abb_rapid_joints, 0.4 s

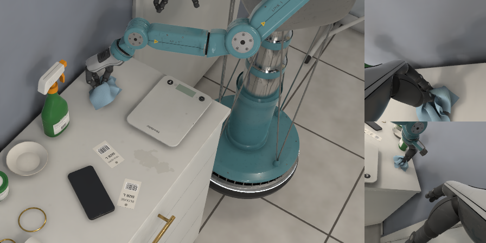R joints 12 -4 -51 120 -24 -102 41, 346 7 1004, 0 0 -100, 100 0 0, 96, tips 15 -12 123, 21 106 124, 4 106 125. L joints 41 11 -33 59 13 -55 26, 610 182 898, 0 0 -100, -100 0 0, 0, tips 15 -37 125, 22 -50 126, 5 -50 126. Torso joints 441. Camera 749 1358 2233, -20 -59 -78, -97 23 8
T_ROB_R: MoveAbsJ [11.5,-3.9,-50.5,119.7,-24.2,-102.5,40.5], vmax, fine, tool0;
T_ROB_R: g_MoveTo 96.0;
T_ROB_R: Set_thumb [15.0,-12.0,123.1];
T_ROB_R: Set_index [21.2,105.6,124.3];
T_ROB_R: Set_middle [4.0,106.3,125.3];
T_ROB_L: MoveAbsJ [41.5,11.3,-33.5,58.8,12.9,-54.9,26.2], vmax, fine, tool0;
T_ROB_L: g_MoveTo 0.0;
T_ROB_L: Set_thumb [15.2,-37.3,125.1];
T_ROB_L: Set_index [21.8,-50.2,125.6];
T_ROB_L: Set_middle [4.6,-49.9,125.5];
Set_torso [441.3];

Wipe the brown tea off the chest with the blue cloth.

T_ROB_L: MoveAbsJ [41.1,10.7,-33.6,56.0,12.4,-51.9,26.2], vmax, fine, tool0;
T_ROB_L: Set_thumb [21.3,-80.7,100.3];
T_ROB_L: Set_index [17.9,-22.4,110.4];
T_ROB_L: Set_middle [4.9,-36.5,116.9];
